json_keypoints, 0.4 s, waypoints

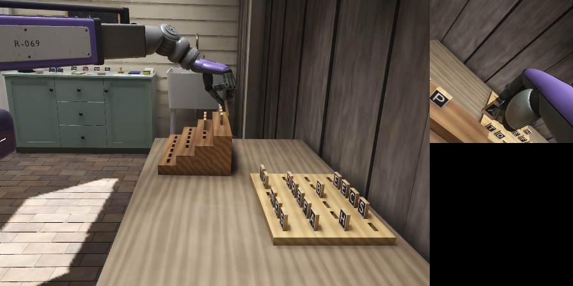R 599 447 212, 30 -10 -95, 95 4 30, 4, tips 15 39 122, 20 58 122, 5 57 124, -9 31 78, -18 32 70. Base. Camera 526 -543 382, 5 96 -29, 100 -4 3
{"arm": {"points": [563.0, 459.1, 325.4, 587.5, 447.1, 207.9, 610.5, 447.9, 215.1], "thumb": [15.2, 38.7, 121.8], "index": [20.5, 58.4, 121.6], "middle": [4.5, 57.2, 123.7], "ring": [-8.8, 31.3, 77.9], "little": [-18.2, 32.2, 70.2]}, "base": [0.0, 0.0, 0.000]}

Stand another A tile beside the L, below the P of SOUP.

{"arm": {"points": [504.9, 539.3, 312.2, 534.4, 526.0, 196.2, 553.3, 527.0, 202.7], "thumb": [14.8, 47.5, 118.5], "index": [20.5, 55.9, 121.0], "middle": [4.7, 53.1, 122.1], "ring": [-8.9, 31.2, 76.9], "little": [-17.9, 32.5, 70.9]}, "base": [-0.1, 0.0, 0.000]}
